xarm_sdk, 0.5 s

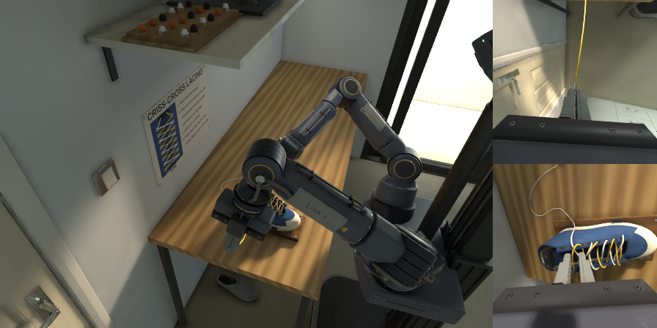R 538 -49 180, 35 -3 -94, -93 7 -35, 13. L 506 438 475, 25 15 -96, -97 10 -24, 2. Base. Camera 363 818 1047, 21 -73 -65, -96 -28 0
right.set_servo_cartesian([537.8, -49.1, 179.7, -159.2, 0.0, -94.5])
right.set_gripper_position(98)
left.set_servo_cartesian([505.8, 438.2, 475.4, -166.0, 9.7, -93.3])
left.set_gripper_position(18)
base.move(0.0, 0.0, 0.0)

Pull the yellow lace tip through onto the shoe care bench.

right.set_servo_cartesian([522.8, -48.1, 201.8, -159.3, 0.0, -94.5])
left.set_servo_cartesian([502.4, 474.3, 498.7, -165.4, 10.6, -93.3])
left.set_gripper_position(24)
